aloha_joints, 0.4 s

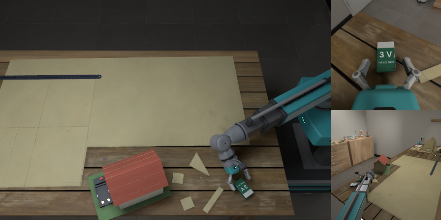R joints -30 68 72 55 -94 87, 498 440 23, -47 68 -57, 83 56 0, 70. Torso joints 395. Camera 813 880 1233, 0 -55 -83, -100 0 0
[-0.518, 0.068, 0.072, 0.965, -1.638, 1.527, 1.00, 0.395]

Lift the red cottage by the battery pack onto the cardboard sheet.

[-0.522, 0.068, 0.072, 0.950, -1.632, 1.523, 0.42, 0.396]
